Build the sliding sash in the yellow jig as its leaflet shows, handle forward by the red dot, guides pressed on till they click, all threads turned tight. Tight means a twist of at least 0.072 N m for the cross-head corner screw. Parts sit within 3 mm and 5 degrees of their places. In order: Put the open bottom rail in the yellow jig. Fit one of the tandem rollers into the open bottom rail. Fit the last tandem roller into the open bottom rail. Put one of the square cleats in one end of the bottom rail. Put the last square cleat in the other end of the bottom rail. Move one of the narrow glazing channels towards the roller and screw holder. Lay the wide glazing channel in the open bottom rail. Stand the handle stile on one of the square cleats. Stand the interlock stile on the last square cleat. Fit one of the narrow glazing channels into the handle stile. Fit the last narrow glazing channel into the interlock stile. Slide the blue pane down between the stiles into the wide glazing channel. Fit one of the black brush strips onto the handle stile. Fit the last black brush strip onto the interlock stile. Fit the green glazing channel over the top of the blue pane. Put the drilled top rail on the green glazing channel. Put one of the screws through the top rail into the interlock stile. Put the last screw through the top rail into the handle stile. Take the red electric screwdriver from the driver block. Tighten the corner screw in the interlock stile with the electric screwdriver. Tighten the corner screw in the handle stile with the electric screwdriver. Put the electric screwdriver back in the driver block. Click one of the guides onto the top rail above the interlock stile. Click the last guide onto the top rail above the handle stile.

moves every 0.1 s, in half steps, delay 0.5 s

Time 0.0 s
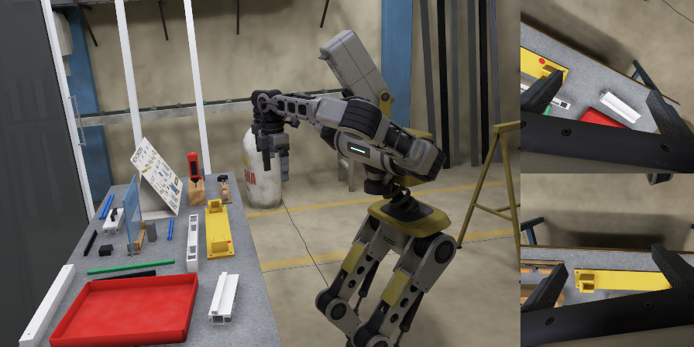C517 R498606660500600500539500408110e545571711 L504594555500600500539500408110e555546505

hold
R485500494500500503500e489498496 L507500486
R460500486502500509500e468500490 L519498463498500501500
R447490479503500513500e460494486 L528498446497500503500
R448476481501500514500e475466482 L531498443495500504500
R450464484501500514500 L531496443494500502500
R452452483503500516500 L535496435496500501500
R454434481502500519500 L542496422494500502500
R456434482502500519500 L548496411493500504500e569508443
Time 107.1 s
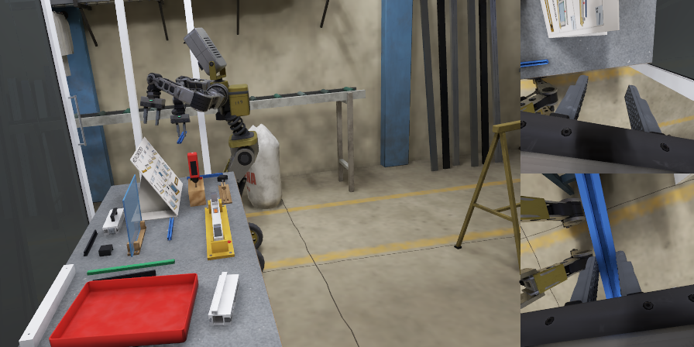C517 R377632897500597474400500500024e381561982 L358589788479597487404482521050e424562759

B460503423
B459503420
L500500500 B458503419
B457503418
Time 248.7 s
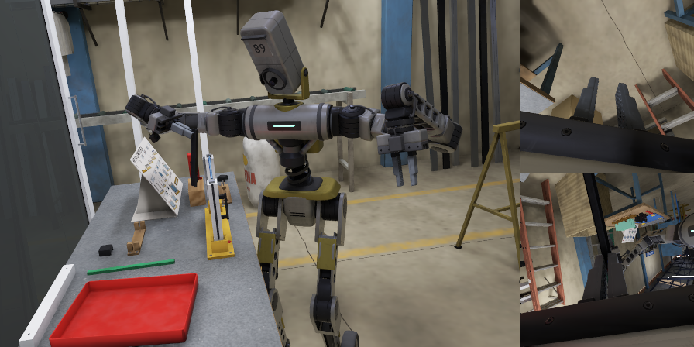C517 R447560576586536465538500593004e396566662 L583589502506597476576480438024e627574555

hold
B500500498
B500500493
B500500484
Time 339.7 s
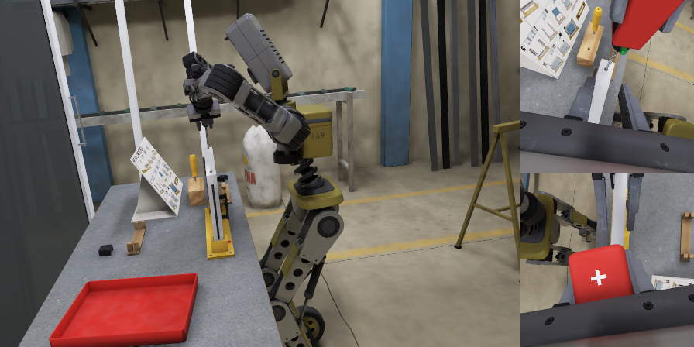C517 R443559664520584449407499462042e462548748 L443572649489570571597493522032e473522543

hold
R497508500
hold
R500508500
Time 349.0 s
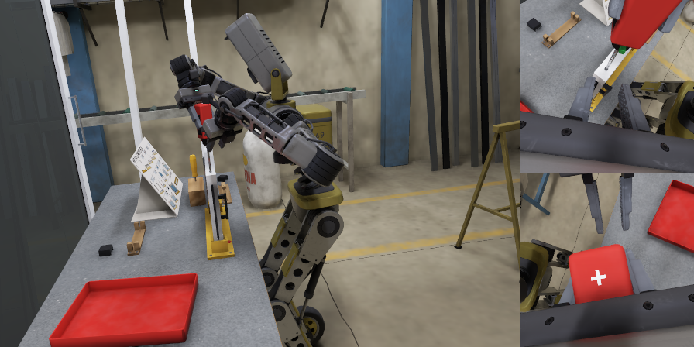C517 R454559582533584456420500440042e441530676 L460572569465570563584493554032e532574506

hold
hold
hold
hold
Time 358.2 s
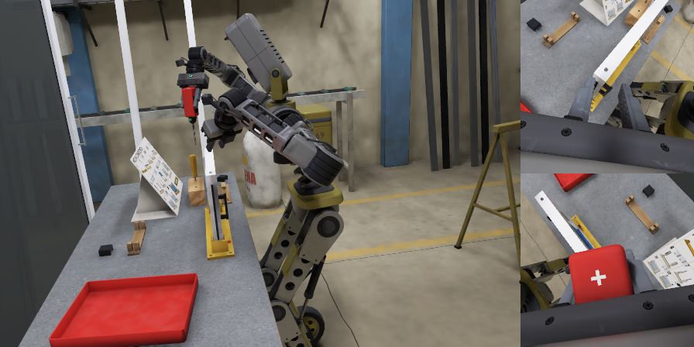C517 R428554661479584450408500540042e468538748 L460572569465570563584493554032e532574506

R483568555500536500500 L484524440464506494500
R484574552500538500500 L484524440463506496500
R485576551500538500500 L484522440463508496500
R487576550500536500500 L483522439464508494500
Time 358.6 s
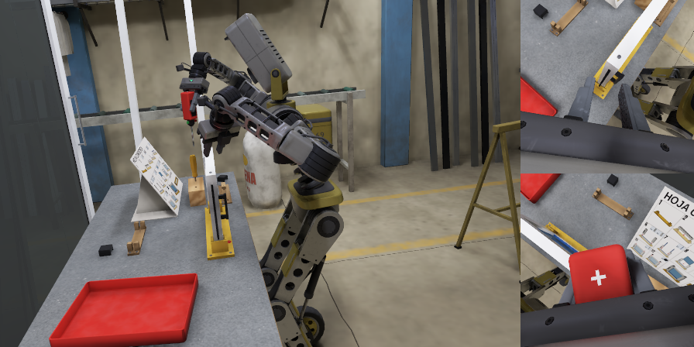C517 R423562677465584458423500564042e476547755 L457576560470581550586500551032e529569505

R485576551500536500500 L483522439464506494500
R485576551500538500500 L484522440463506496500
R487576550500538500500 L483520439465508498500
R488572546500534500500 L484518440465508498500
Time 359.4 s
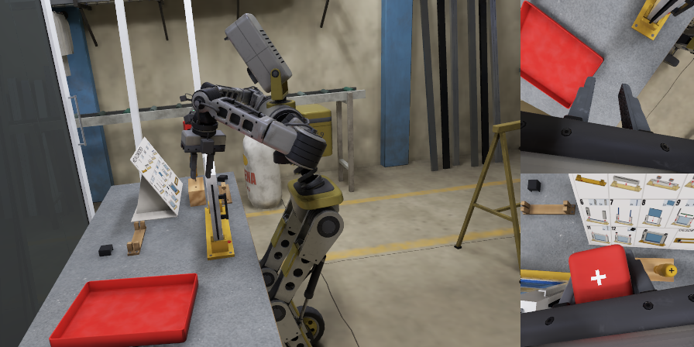C517 R416596700448584483470500595042e490566763 L450586534480598504592517536032e521561505

L498500494
hold
hold
R500510500
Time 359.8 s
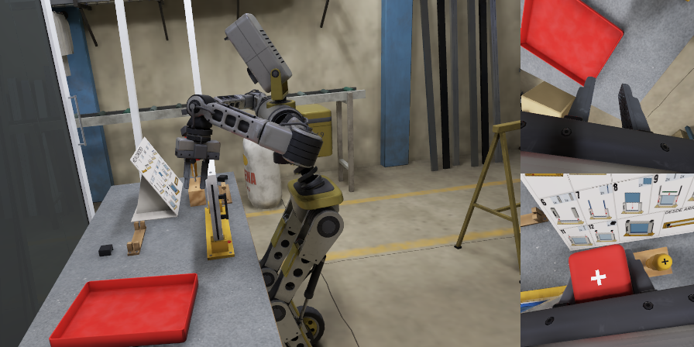C517 R414609706446584491484500599042e493568763 L447589525482597485593522529032e520560505

R500524500
R500532500
R501536502
R501550502
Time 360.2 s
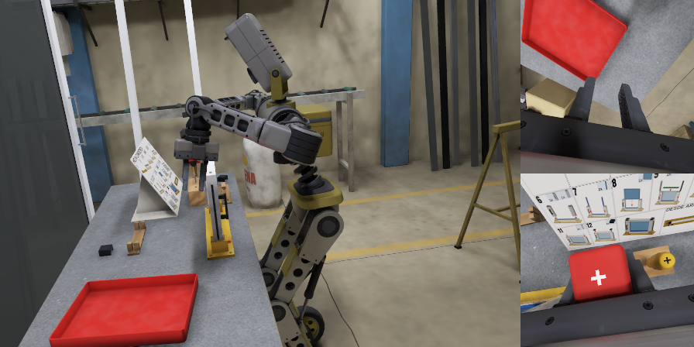C517 R414610705446584491484500599042e493568763 L447589524482597484593522528032e520559505

R502560499
R502552499
R502536499
R502518499
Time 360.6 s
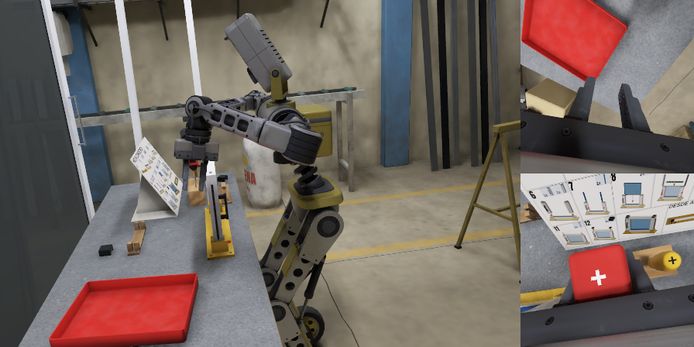C517 R414616706446584491484500599042e493569763 L447589524481597484593523528032e520559505

R500504500
hold
hold
R500500500500500500530
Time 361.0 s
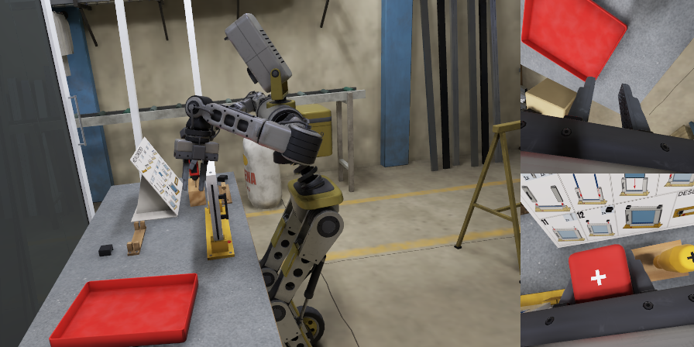C517 R414628706446584491484500599042e492569763 L447589524481597484593522528032e520559505

hold
hold
hold
hold
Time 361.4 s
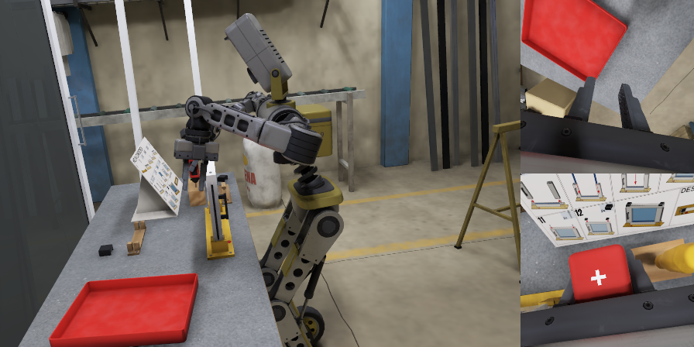C517 R414629706446584491484500599042e491569763 L447589524481597484593522528032e520559505

hold
R508476501
R515452503
R518436503
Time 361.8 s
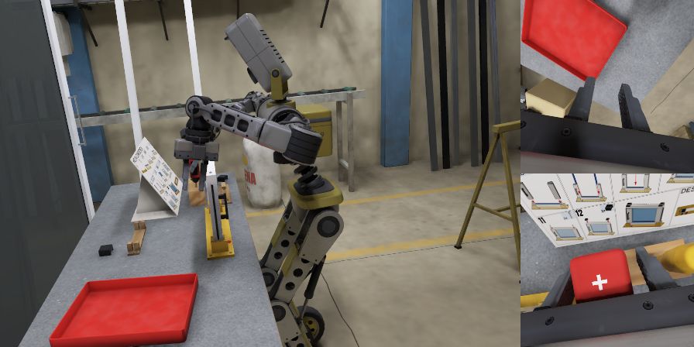C517 R414628706446584491484500599072e491569763 L447589524481597484593523528032e520559505

R518432503
R517430502500502497500
R514432504501506494500
R512442518501510489500
R513454538502514483500
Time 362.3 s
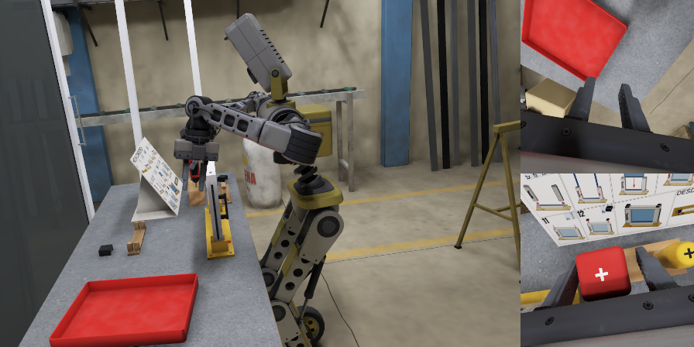C517 R416622706446584491484500599072e496570764 L447589524481597484593523528032e520559505

R519476567499518480500
R527494592498518478493e543528501
R531502604499518477500e545534502
R530502605501520479500
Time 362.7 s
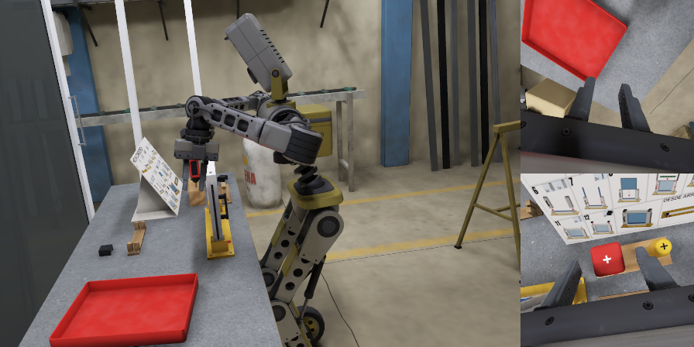C517 R420607707448585493487500599072e497569764 L447589524481597484593522528032e520559505

R530504605501520479500
R532504605499520477500
R532504605499520477500
R530508602499520477500e507506499
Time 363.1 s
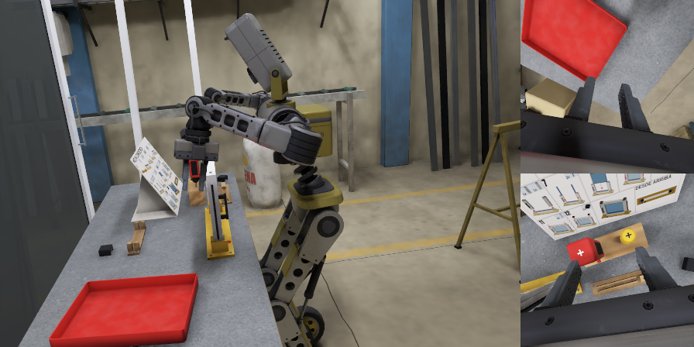C517 R425602723461592498499502600065e504574764 L447589524481597484593523528032e520559505

R526528588499520477500
R522550567498518478500 L500500500
R516560544499516483500
R510564528500514487500
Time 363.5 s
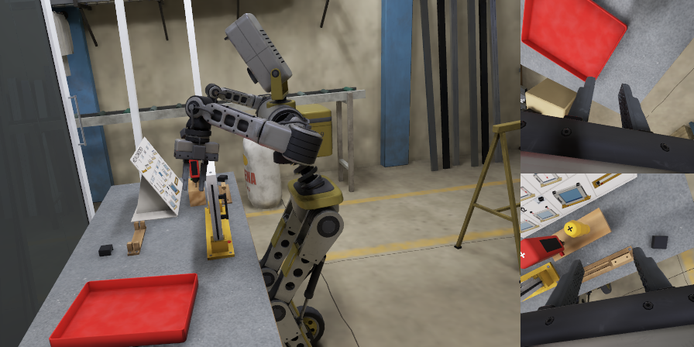C517 R432603746477597501514502599065e509576763 L447589524481597484593523528032e520559505

R506578523500510490500
R506594523499506493500e504504499
R509602526499504496500e502508499
R507600528e504504499
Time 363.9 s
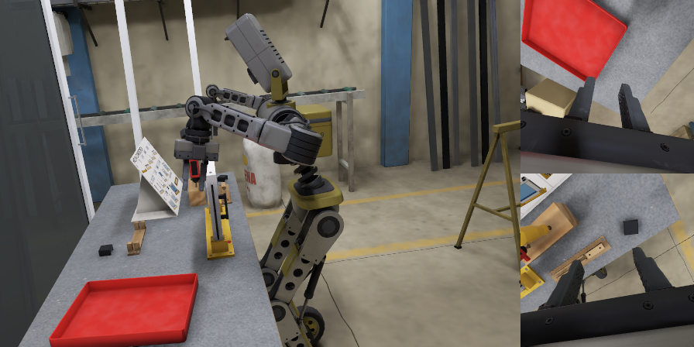C517 R437610763493600501528501596065e510576763 L447589524481597484593523528032e520560505

R506598526e497502500
R505592525
R504572520
R504550515
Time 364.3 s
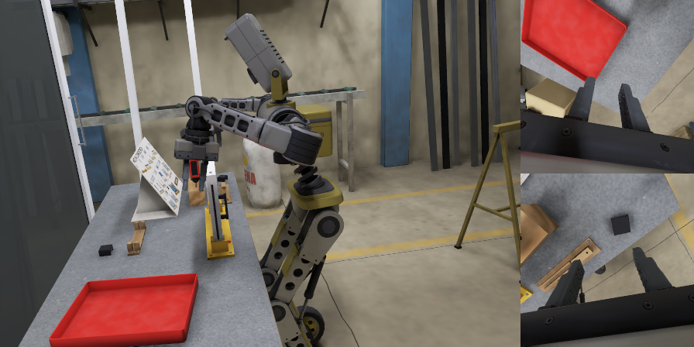C517 R439628768500600500534500594065e511576763 L447589524481597484593523528032e520559505

R502524506
hold
R500500500
hold
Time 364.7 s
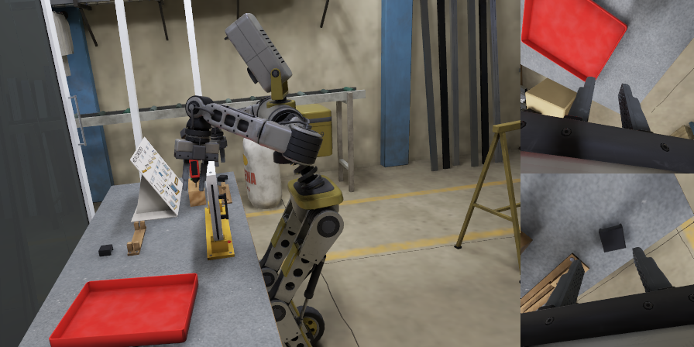C517 R440649774501600500535500594065e509576764 L447589524481597484593523528032e520559505

R500502500
R500514500e488490502
R500528500e481482502
R501534502e478484502
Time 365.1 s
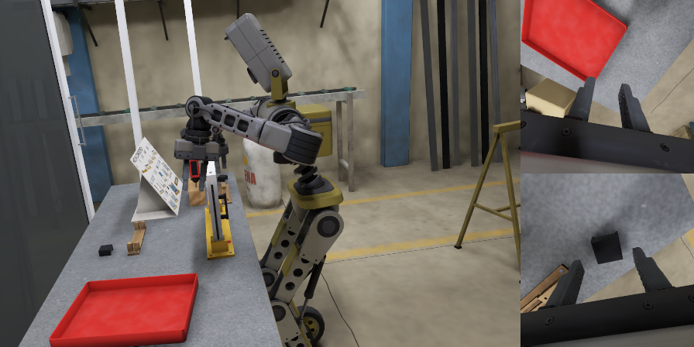C517 R441654775500600500535500594065e508575764 L447589524481597484593523528032e520559505

R500534500498500501500e480488501
R500532500e480488501
R502528499
R500516500
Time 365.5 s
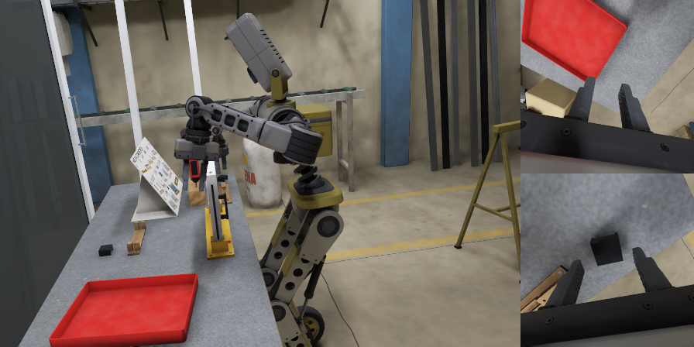C517 R441657775500600500535500594065e506573764 L447589524481597484593523528032e520559505

hold
hold
R502500499500500500460
R500500500500500500460
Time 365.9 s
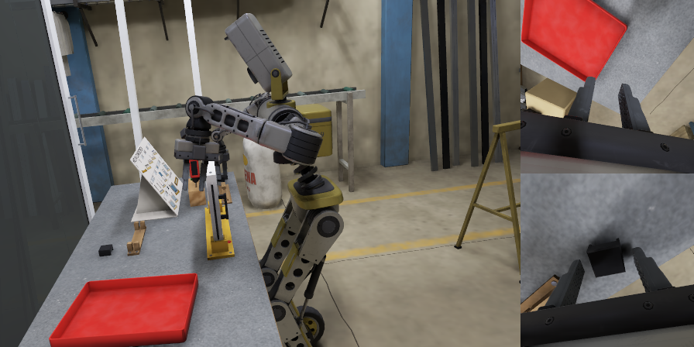C517 R441664775500600499535501594065e501571764 L447589524481597484593522528032e520560505

R500500500500500500460
R500500500500500500490
R500500500500500500490
R500500500500500500490
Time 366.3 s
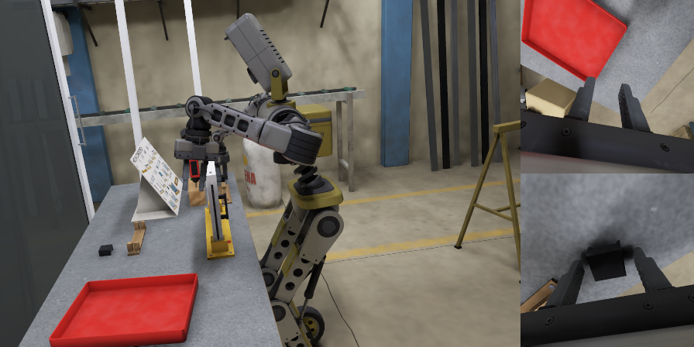C517 R441665775500600499535501594062e501571764 L447589524481597484593523528032e520559505

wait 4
R500476500
R497448497500496500500
R490426485500486500500
R480414472500474500500
R474408465502468499500
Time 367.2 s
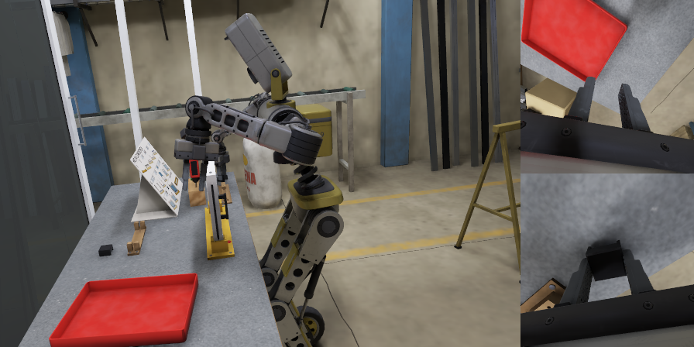C517 R441665775500600499535501594040e501571764 L447589524481597484593523528032e520559505

R471408462500464497500
R471408462499462498500
R470408460500464500500
R470408460500464500500
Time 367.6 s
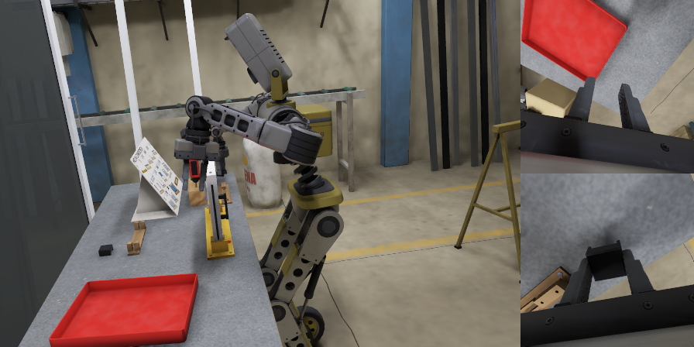C517 R439652773499600500528501596040e507571764 L447589524481597484593523528032e520559505

R471408459499462498500
R471408459499462498500
R471408462500464500500
R472414463500466500500
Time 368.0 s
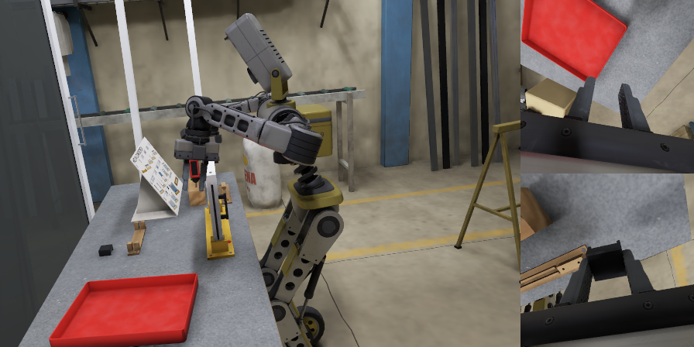C517 R433632765500600500501500600040e504570764 L447589524481597484593522528032e520559505

R475420466500468500500
R479434471500472500500
R483444470500476500500
R484448459500474500500
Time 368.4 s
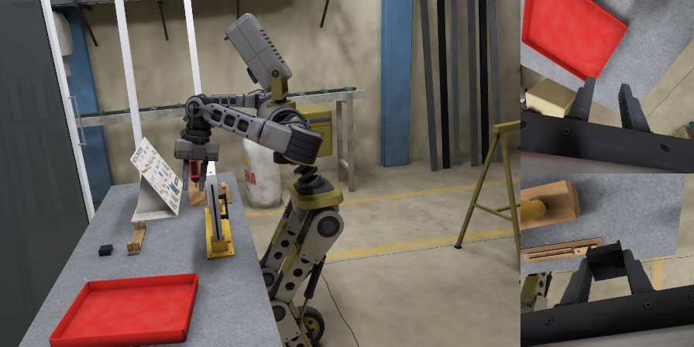C517 R427612756500600500473500596040e496568764 L447589524481597484593523528032e520559505

R483450442500468500500e459476485
R488464422500464500500e459472485
R493478410500462500500
R498492403500462500500
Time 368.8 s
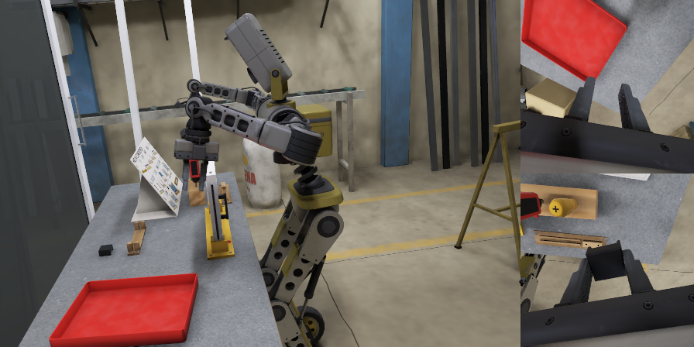C517 R422596749500600500452500588040e487565762 L447589524481597484593523528032e520559505

R500498399500464500500
R500500396499464498500
R501500398497466500500
R501500413497470500500
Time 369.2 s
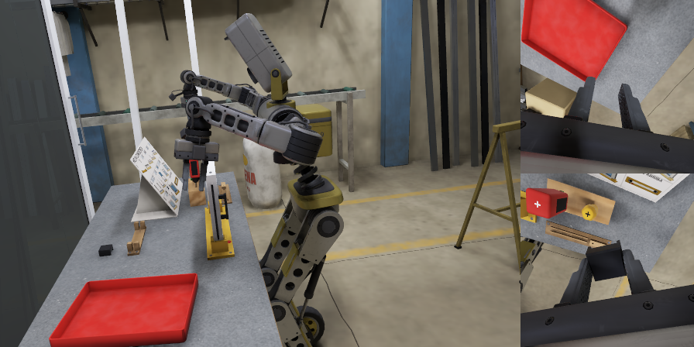C517 R419586735500600500432500573040e479560759 L447589524481597484593523528032e520559505

R501500429500474500500
R507502430500474500500
R516500422498472501500e467482473
R532500416498468501500e469480471
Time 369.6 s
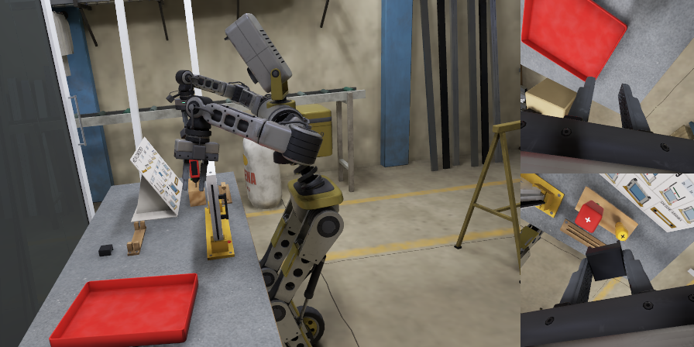C517 R419586713500600501414500551040e469556754 L447589524481597484593523528032e520559505

R548500417500464500500e469480469
R560500419499462498500
R566500423499464498500
R565502428499466498500
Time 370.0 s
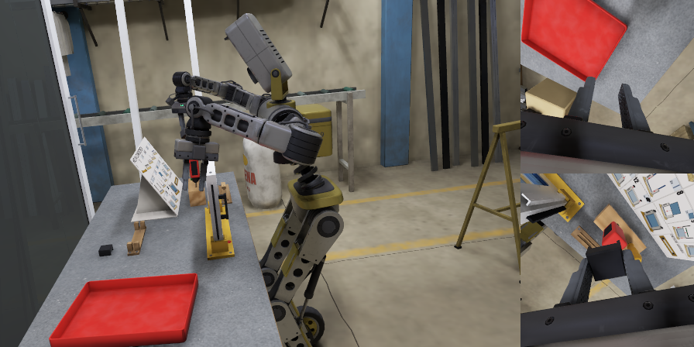C517 R420586696500600500405500532040e461553748 L447589524481597484593522528032e520559505

R559506439500470500500
R538520461500480500500
R516530484499492498500
R503524497
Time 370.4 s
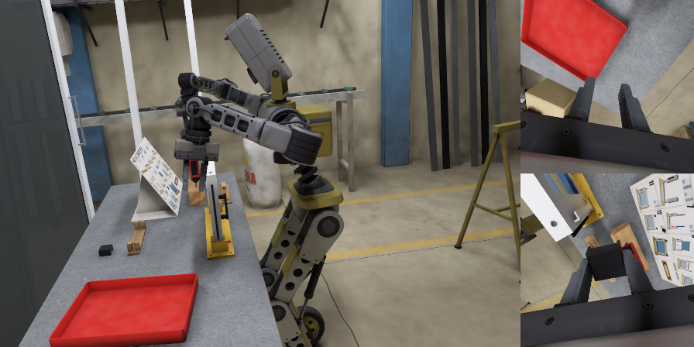C517 R431586678500600500400500506040e455549742 L447589524482597484593522528032e520560505

R500508500
hold
hold
R500512500
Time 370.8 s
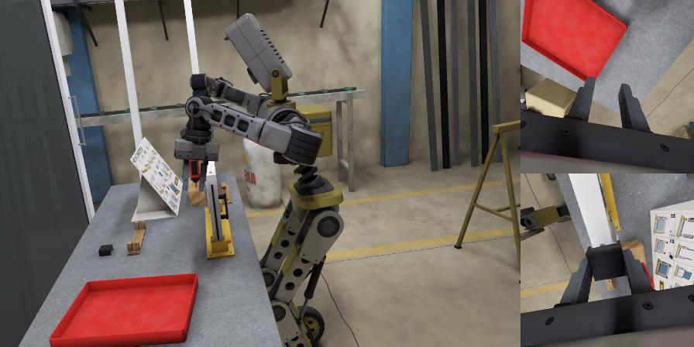C517 R441589667500600501401500487040e450549737 L447589524481597484593523528032e520560505

R503524500500502500500
R503528500
R501522502
R501512502
